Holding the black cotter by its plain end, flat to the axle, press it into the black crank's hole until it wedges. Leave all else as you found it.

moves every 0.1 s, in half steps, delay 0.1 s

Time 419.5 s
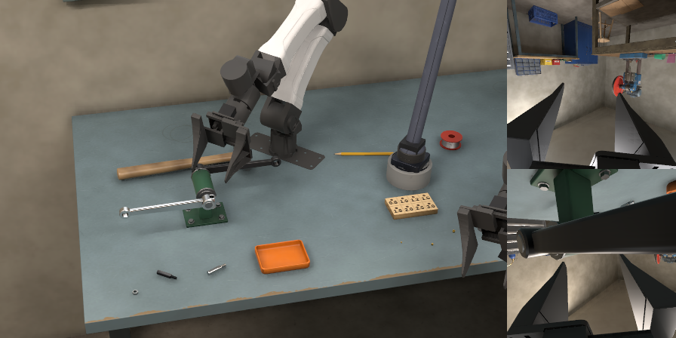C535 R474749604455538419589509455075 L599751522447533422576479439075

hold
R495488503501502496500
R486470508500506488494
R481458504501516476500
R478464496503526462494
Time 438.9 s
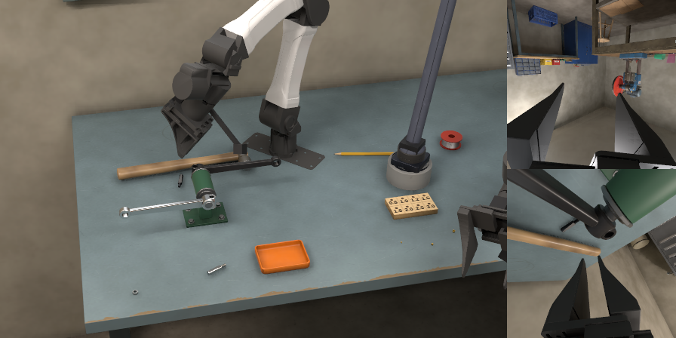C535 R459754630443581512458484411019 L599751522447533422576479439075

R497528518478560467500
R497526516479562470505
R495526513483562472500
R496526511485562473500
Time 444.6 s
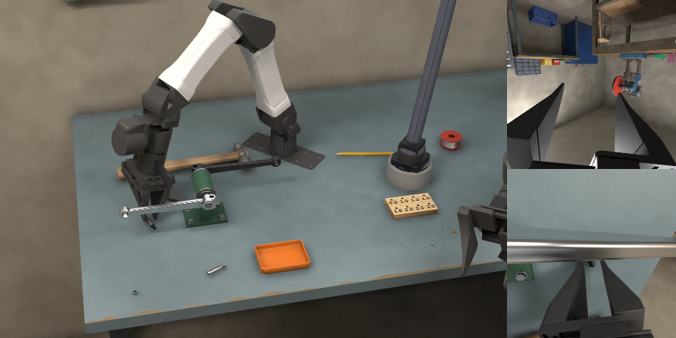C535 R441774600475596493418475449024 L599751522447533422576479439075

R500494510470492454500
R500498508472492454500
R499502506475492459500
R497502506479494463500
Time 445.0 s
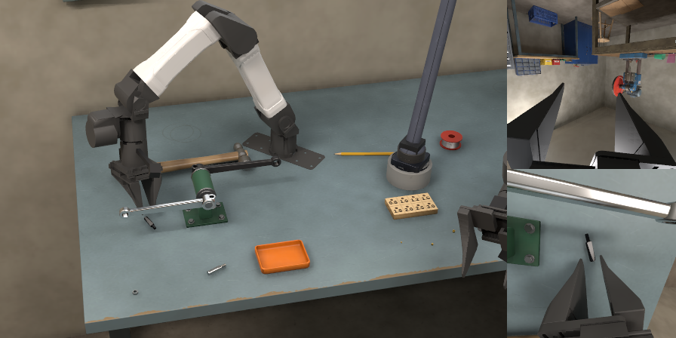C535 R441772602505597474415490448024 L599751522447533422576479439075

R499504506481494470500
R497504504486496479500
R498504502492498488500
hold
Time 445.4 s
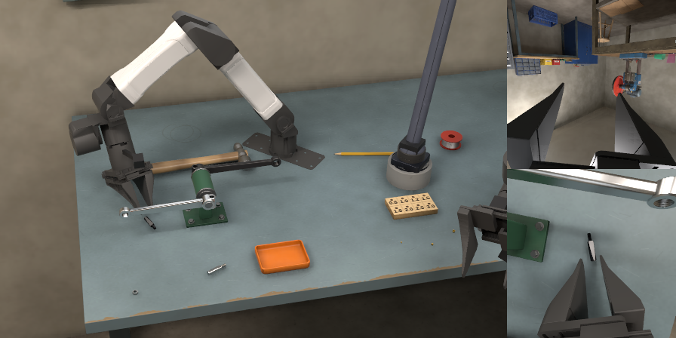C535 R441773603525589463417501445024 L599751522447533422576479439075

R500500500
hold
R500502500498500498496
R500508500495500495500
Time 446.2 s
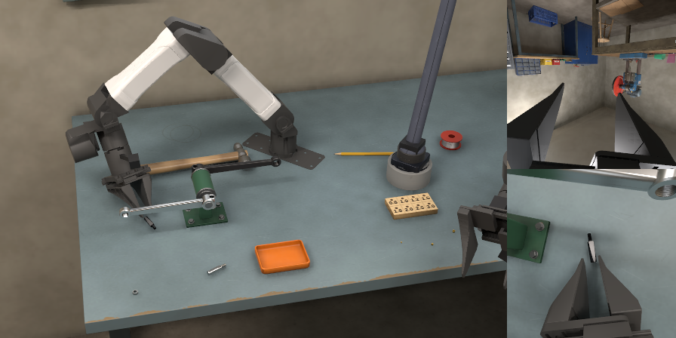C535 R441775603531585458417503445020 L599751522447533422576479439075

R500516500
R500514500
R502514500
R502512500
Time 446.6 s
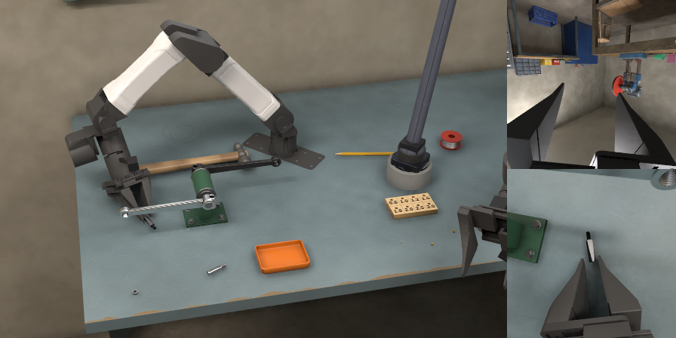C535 R441777603532584456417503445020 L599751522447533422576479439075

R502512500
hold
hold
R500506500
R500500498500500500480
R498500500
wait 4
R496472509499498504500
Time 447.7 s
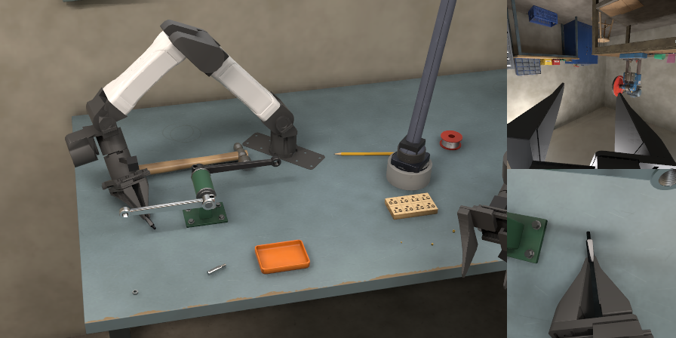C535 R441777603532584456417503445008 L599751522447533422576479439075

R494442519498494510500
R499408528496486522500
R508390534496476534500
R525390537498464544500
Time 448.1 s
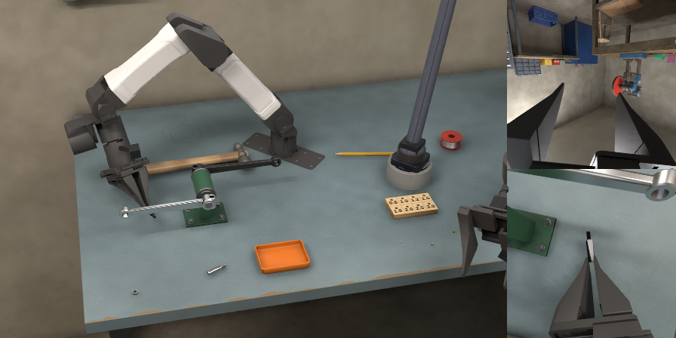C535 R441768606529585457419498441008 L599751522447533422576479439075

R540404536500456553500
R544424537504454556500
R549440532506452554500
R546454527508452554500
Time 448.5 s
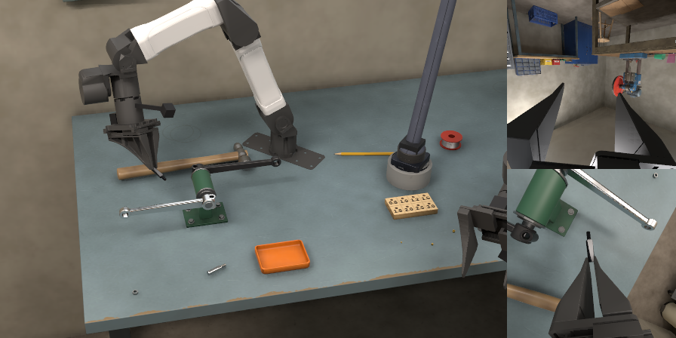C535 R447749613509592462443473422008 L599751522447533422576479439075

R538466524510452555500
R533470521509452559500
R528474515509454559500
R526478515511454559500
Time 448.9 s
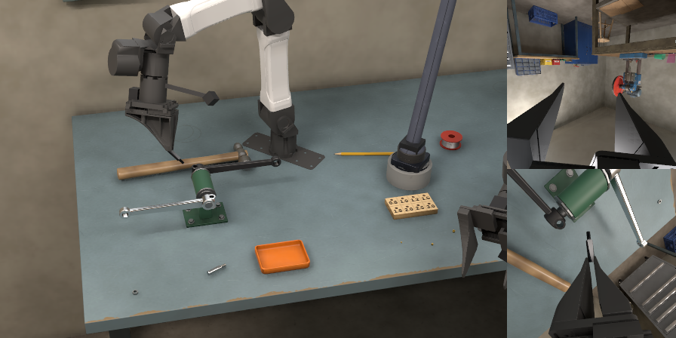C535 R455742617486593467484465408008 L599751522447533422576479439075

R522480512511456559500
R520480512511458561500
R519478510510462563500
R517480507510464563500
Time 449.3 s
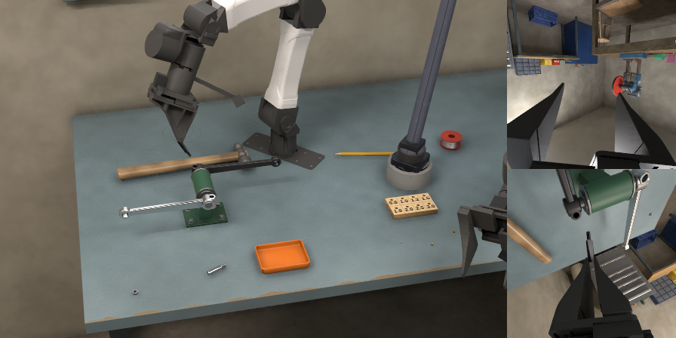C535 R460737619459585466526475407008 L599751522447533422576479439075

R515484505509468561500
R516496503506474552500
R518508501503480545500
R516520499502486531500
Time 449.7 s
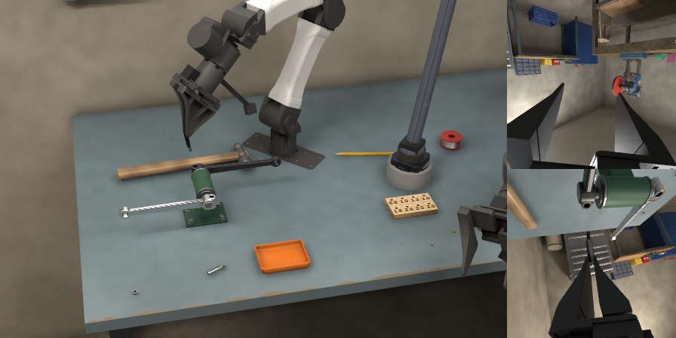C535 R463735620437566459552496415008 L599751522447533422576479439075

R513526498501492518500
R506518499
R502508500
hold
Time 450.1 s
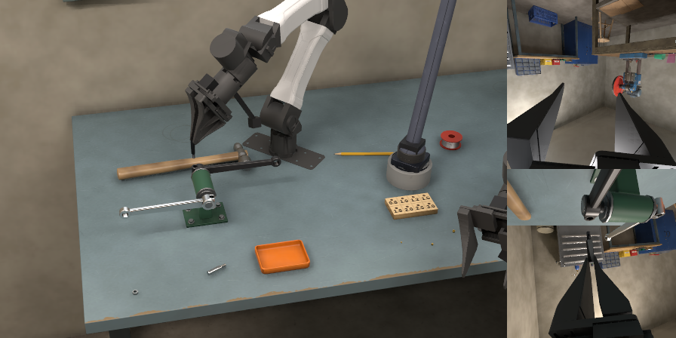C535 R466739620432558455558505418008 L599751522447533422576479439075

hold
R501508496499500504500
R503518494497498506500
R503520494
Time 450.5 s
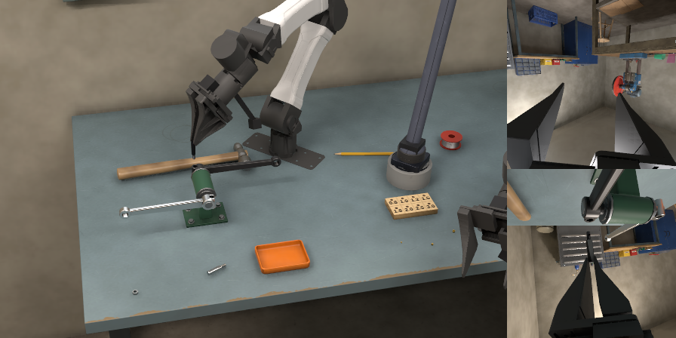C535 R466740620431557455558505419008 L599751522447533422576479439075

R500514498
R498510498
R498512500
R500512500
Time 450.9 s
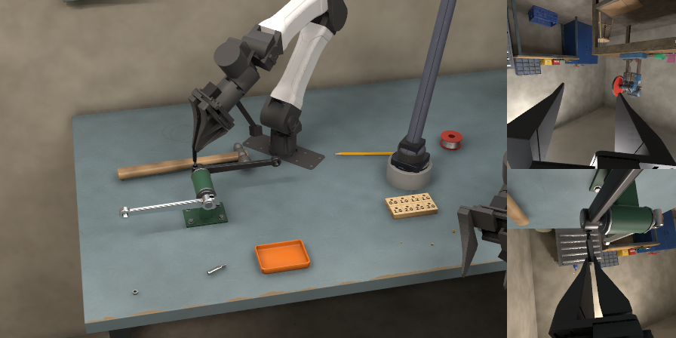C535 R467744620431556454559505419008 L599751522447533422576479439075

R502512500500500502500
R502516502502500500500
R505524505505500497500
R511530508507500493500
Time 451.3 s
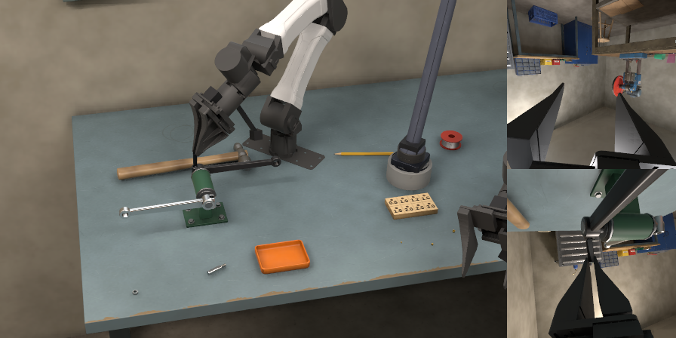C535 R467746620431556454559506419008 L599751522447533422576479439075

R514538513510498492500
R512536511
R511532506507500493500
R508532510
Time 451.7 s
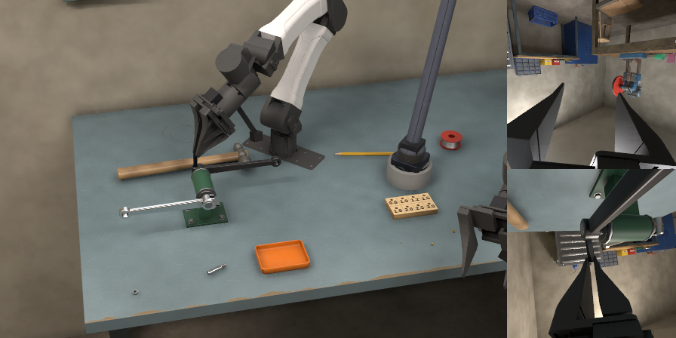C535 R467747619431556453559505420008 L599751522447533422576479439075

R508528512
R510524512
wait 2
R510530512506498491500
R510534512504498489500
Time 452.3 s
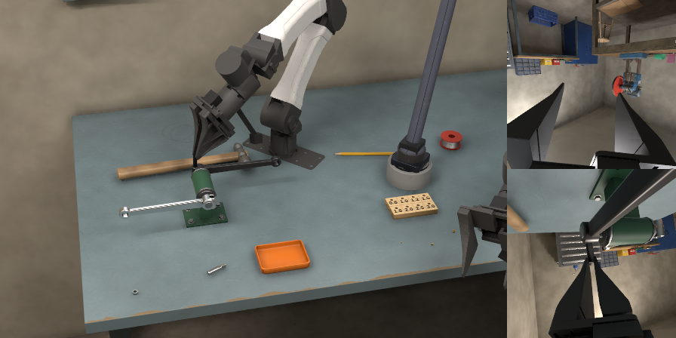C535 R467748619431555454558505419008 L599751522447533422576479439075

R510538512
R510536512
R510534512
R510534512
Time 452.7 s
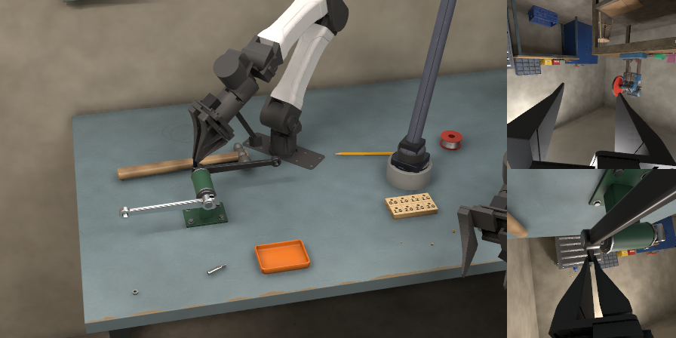C535 R467751619432556452559503419008 L599751522447533422576479439075

hold
R510526512
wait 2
R507512507505500497500
R502500500500500500516
R500498502
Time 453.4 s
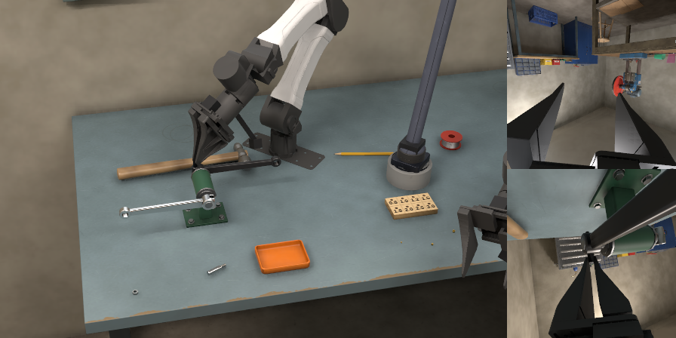C535 R467751619432556452559503419008 L599751522447533422576479439075

R500498502
hold
hold
R500490500499508496500
R500486500502516490500
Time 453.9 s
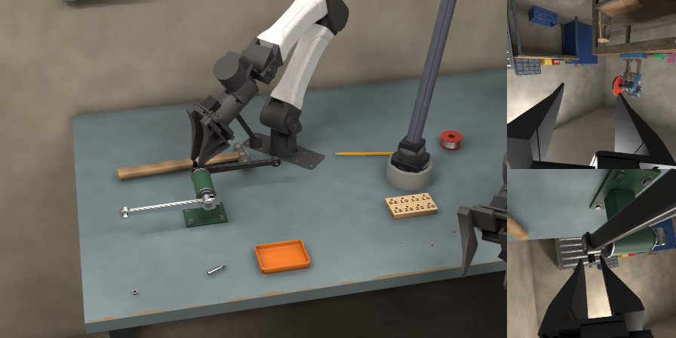C535 R467752620432556453559503419024 L599751522447533422576479439075

R498486500507524485500
R500488500510530481500
R500492500509538483500
R500494500506542489500
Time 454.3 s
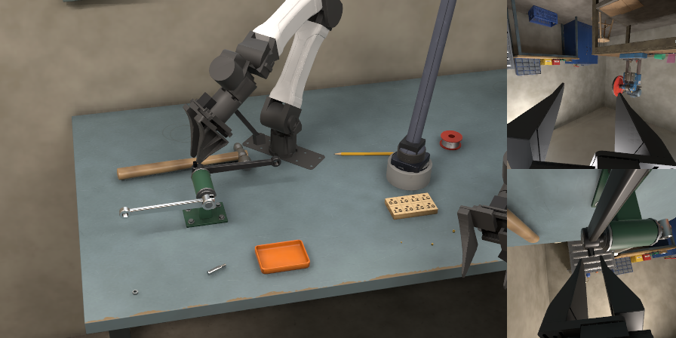C535 R467749619432564465546501411024 L599751522447533422576479439075

R500496500500540502500
R498496500497538516500
R498498500496532522500
R496500497496526520500
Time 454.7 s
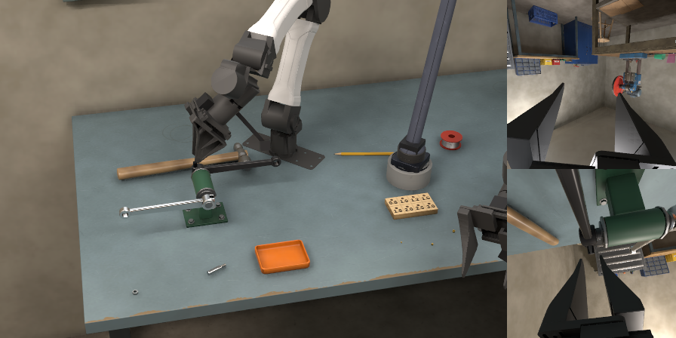C535 R467749619425564485520501402024 L599751522447533422576479439075

R498502502497522516500
R500504502500518510500
R500504502501510506500
hold
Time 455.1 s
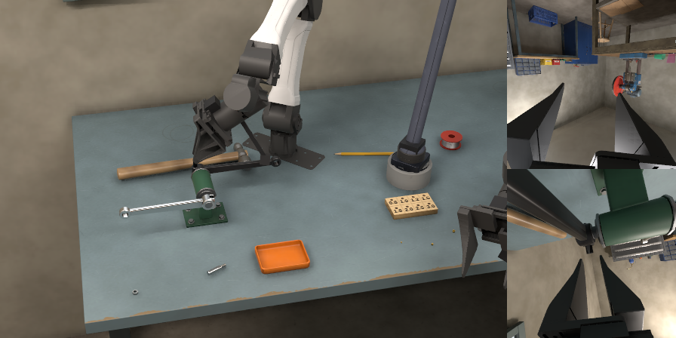C535 R466749619417555496505500400024 L599751522447533422576479439075

hold
hold
R500508500500500502494
R500514500
R500514500
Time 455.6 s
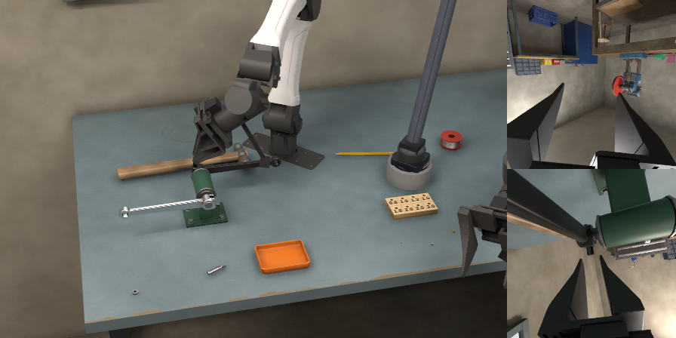C535 R466749619416554497504500400022 L599751522447533422576479439075

R500510500500502502500
hold
R500504500502500502500
hold
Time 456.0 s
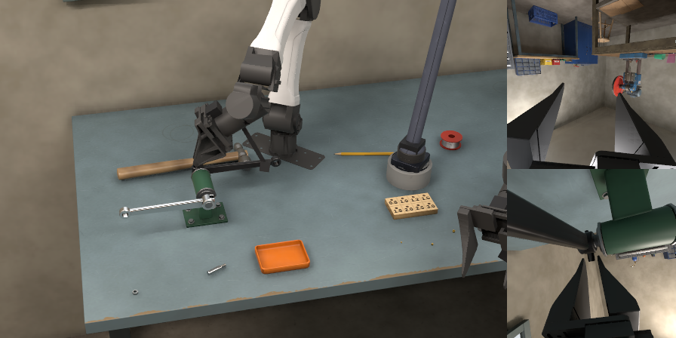C535 R466751619416554497503500400018 L599751522447533422576479439075

hold
hold
R500504502500500500482
hold
hold
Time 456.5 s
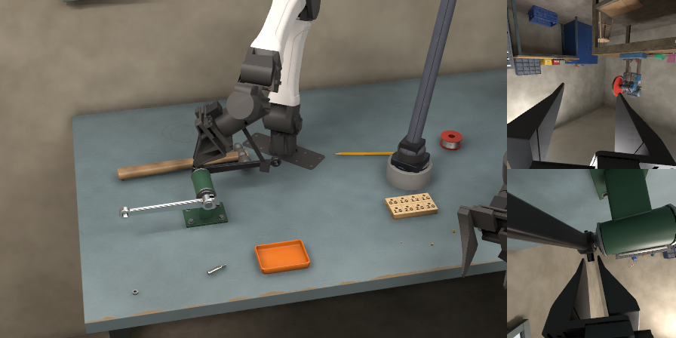C535 R466751619415553498503500400011 L599751522447533422576479439075

hold
R500502500
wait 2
R510526512510498492500
R520548524517496485500
R530566534525494478500
R540582546532492472500
R548594556537492466500
R555604566542490463500
R558606570542490459500
R559610573545490458500
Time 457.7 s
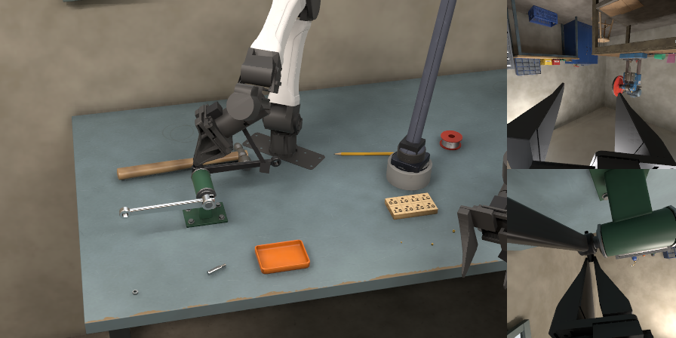C535 R467753619416555498504501400008 L599751522447533422576479439075

R561610573545490458500
R558604568542490459500
R545582553533492468500
R531558539525494478500
R516534523515496487500
R502508509507498495500
R493484497497502504500
R486464487490504508500
R485460485488504510500
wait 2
R491478492493502505518
R499492496498500502500
R499494496500500502500
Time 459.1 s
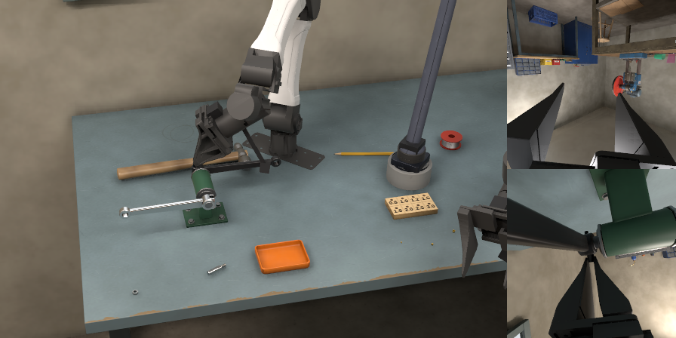C535 R466751619415553497503500400015 L599751522447533422576479439075

R498492498
R502476498
R510462500498500500506
R522448502
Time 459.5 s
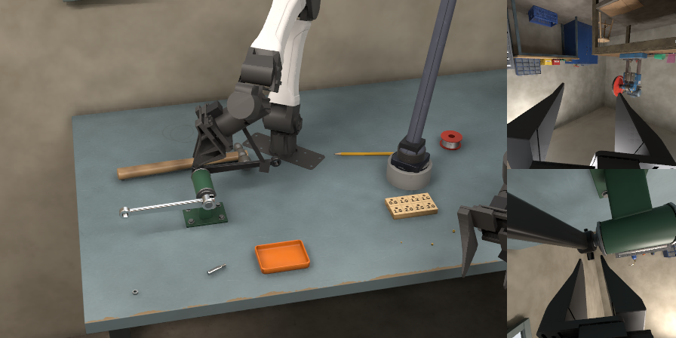C535 R466750619415552497503500400026 L599751522447533422576479439075

R532442504500500500513
R542448502
R548460503
R546476503
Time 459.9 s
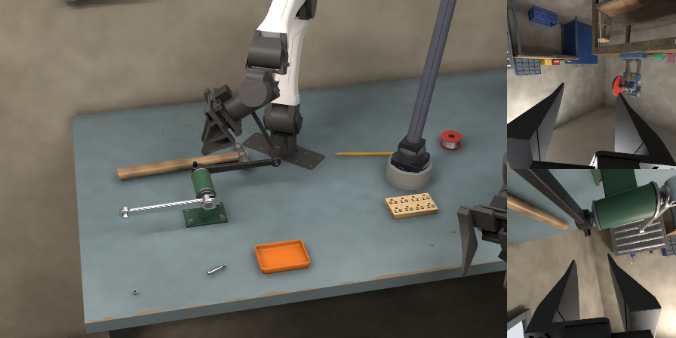C535 R472740619415553497504499400045 L599751522447533422576479439075

R536486503
R522492502
hold
hold
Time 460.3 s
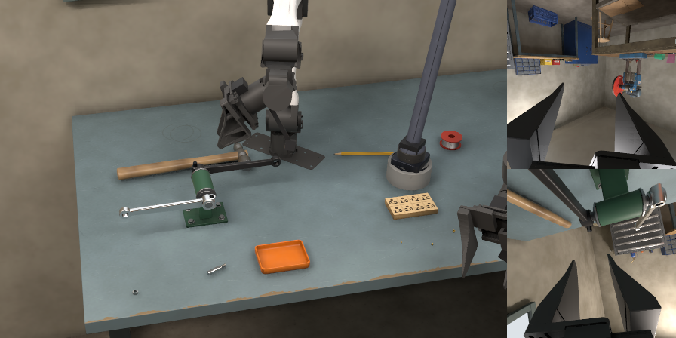C535 R480737620415553497503500400045 L599751522447533422576479439075

R498496500500500502500
hold
hold
hold
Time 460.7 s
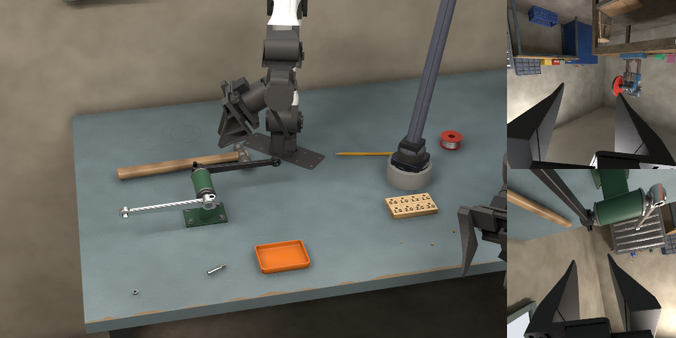C535 R480737620415553497503500400045 L599751522447533422576479439075

hold
hold
hold
hold
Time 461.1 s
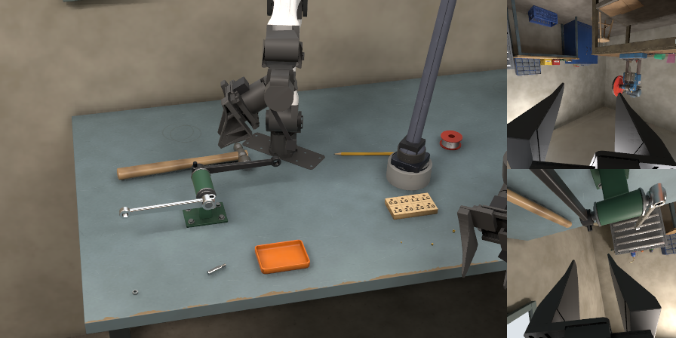C535 R480737620415553497503500400045 L599751522447533422576479439075

done
